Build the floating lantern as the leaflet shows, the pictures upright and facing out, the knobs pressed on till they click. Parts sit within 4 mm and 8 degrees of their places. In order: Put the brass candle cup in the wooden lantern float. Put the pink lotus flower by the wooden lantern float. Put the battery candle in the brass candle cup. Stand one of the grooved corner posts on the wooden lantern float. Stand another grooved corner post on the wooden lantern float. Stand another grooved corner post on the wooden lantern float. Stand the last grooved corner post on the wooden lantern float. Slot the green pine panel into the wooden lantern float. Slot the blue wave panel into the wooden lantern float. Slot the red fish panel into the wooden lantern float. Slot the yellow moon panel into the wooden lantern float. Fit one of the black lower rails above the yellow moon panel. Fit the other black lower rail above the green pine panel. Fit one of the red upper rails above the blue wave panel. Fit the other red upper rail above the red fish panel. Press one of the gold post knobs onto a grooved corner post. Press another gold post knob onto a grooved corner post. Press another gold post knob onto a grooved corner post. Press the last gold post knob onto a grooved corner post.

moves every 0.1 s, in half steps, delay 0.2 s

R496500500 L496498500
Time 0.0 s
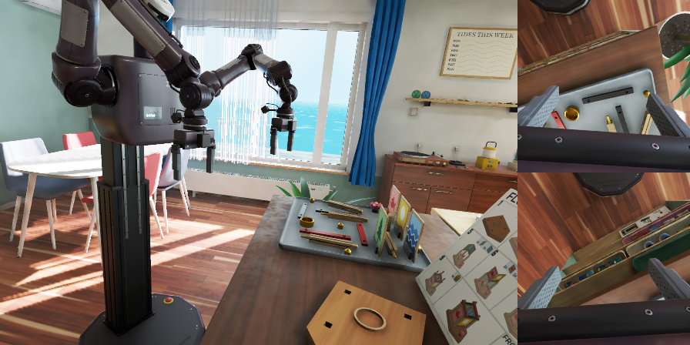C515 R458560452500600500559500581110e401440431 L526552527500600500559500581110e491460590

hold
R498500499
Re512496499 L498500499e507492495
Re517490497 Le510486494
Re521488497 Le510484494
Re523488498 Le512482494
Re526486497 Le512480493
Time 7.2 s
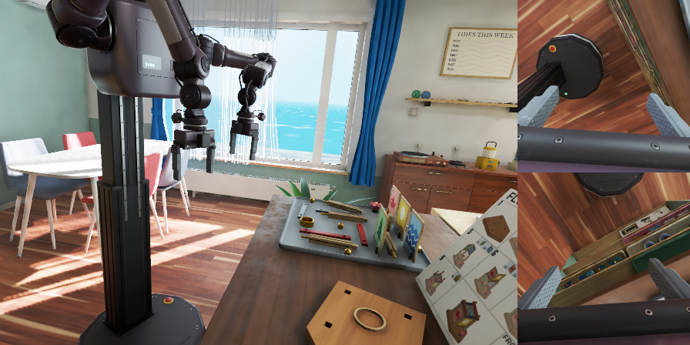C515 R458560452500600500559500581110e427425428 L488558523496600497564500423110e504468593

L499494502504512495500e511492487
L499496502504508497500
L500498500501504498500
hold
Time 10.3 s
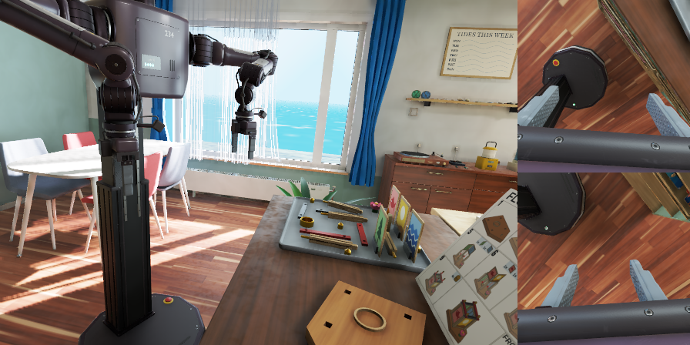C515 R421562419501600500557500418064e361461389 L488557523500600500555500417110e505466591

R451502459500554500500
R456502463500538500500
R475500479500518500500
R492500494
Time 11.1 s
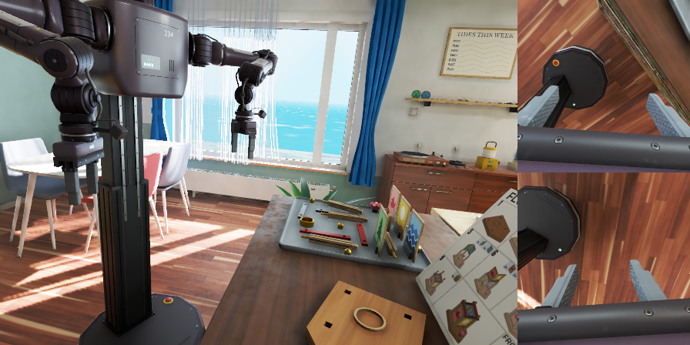C515 R407564406500600501503501400064e340464396 L488557523500600500555500417110e505466591

B501500502
B503500508
B505501517
B508501526
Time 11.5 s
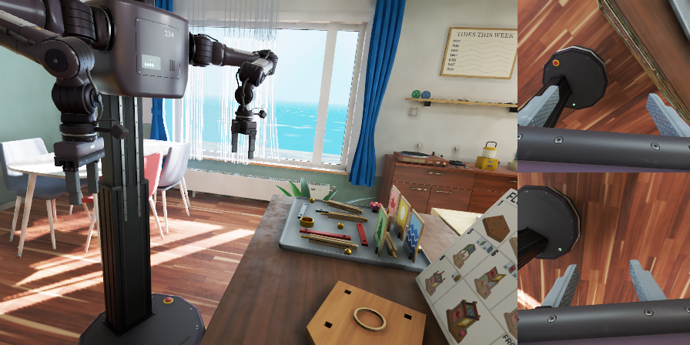C515 R407563406500600501504500400064e341464396 L488557523500600500555500417110e505466591

B511502534
B514502542
B516503550
B518503557
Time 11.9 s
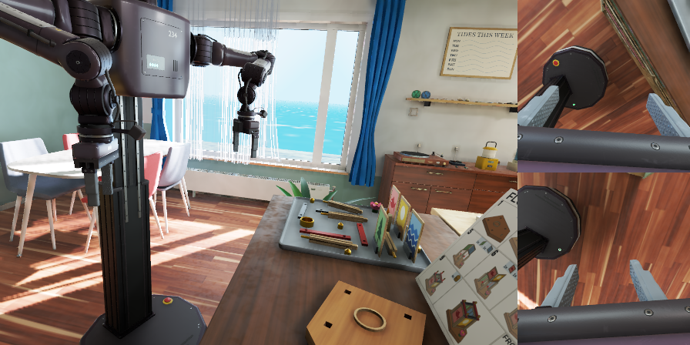C515 R421564406500600501513501401064e359464388 L491557530500600500563500422110e501466601

B520504562
B521504567
B522504572
B524504576
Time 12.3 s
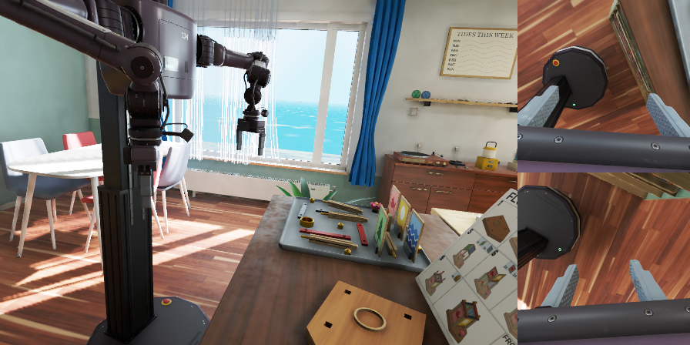C515 R449564409500600501531501405064e393464381 L495557544500600500576500435110e492466616

B525505578
B525505579
B525505580
B525505580
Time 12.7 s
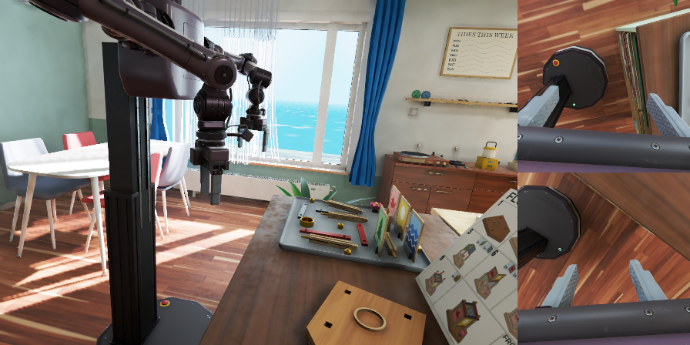C515 R479564419500600501549501413064e425464380 L497557561500600500588500452110e480466629

B525505578
B524505576
B523505572
B522504568
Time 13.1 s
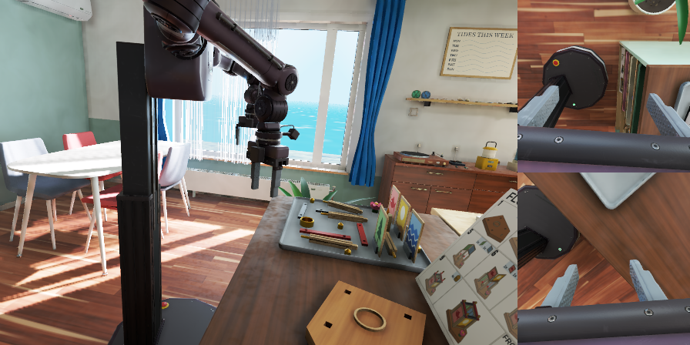C515 R512563440500600501569501428064e468464388 L494557581500600500597500475110e461466643

B520503563
B517503557
L496498498 B515503550
B514502542
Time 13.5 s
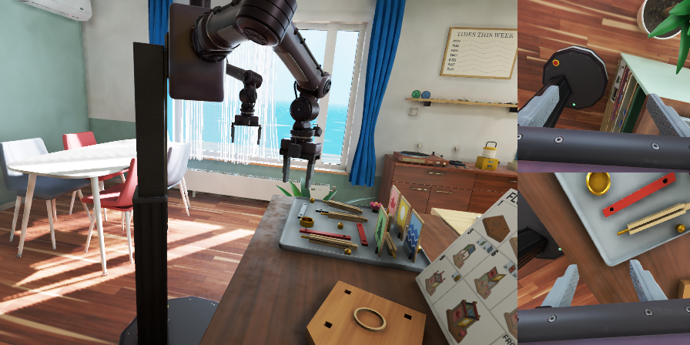C515 R537564466499600500584501446064e510464407 L487557599500600500600500498110e438466652

B511501534
B508501526
B506501518
B503501509
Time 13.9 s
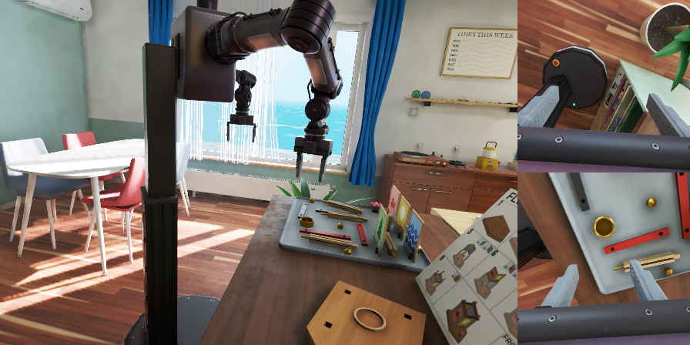C515 R546563480500600500590500456064e523464416 L482557607500600500600500509110e430466654

hold
hold
hold
hold
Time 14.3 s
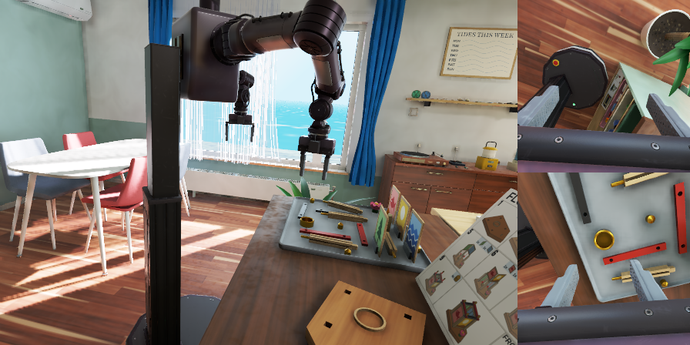C515 R549563485500600500591501459064e528464420 L480557609500600500599500513110e426466654

hold
hold
hold
hold
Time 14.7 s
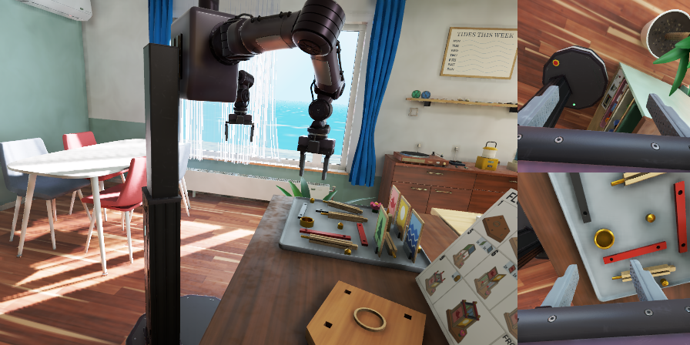C515 R549563484500600500591500459064e528464420 L480557609500600500599500513110e427466654

R496504498
R496532498
R499564497
R499588497
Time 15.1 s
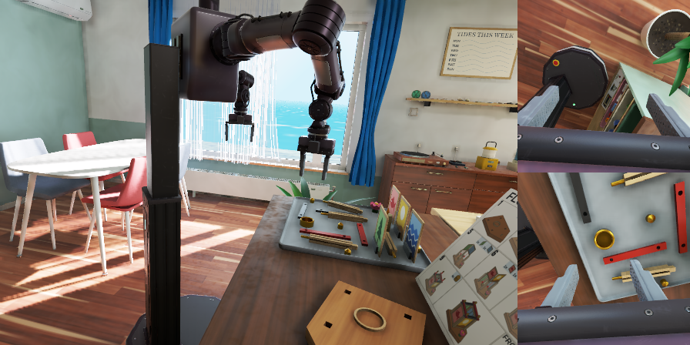C515 R549565484500600500591500459064e529465421 L480557609500600500599500512110e427466654

R499600497e533530533
R497586496e523536526
R496562498501502498500
R496532500
